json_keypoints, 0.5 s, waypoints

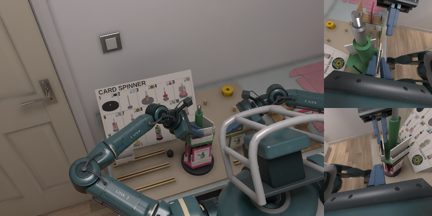R 378 -65 263, 0 79 -61, 100 0 0, 0. L 408 41 262, -4 -71 -70, -100 7 -1, 13. Base. Camera -299 335 1202, 67 -15 -73, -29 -96 -6
{"right": {"points": [378.0, -160.3, 336.6, 368.1, -65.4, 263.1, 388.1, -65.4, 263.2]}, "left": {"points": [413.1, 126.2, 346.3, 391.7, 42.3, 261.6, 424.6, 39.9, 262.1]}, "base": [0.0, 0.0, 0.000]}

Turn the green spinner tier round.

{"right": {"points": [372.5, -146.0, 332.1, 362.4, -51.2, 258.6, 382.9, -51.1, 258.7]}, "left": {"points": [427.3, 197.9, 369.8, 405.9, 114.0, 285.1, 438.8, 111.6, 285.6]}, "base": [-0.4, 0.1, 0.000]}
